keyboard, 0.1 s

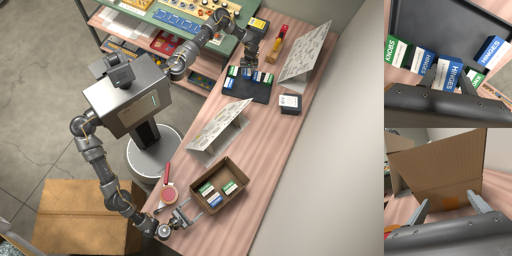R -16 1477 151, 75 23 62, 64 0 -77, 90. L 336 1476 1013, 3 100 -7, -99 4 10, 51. Base. Camera 2342, -2 92 38, 100 2 0

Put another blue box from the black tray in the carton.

L> d18 r14 s15 k6 q3 l3 x5
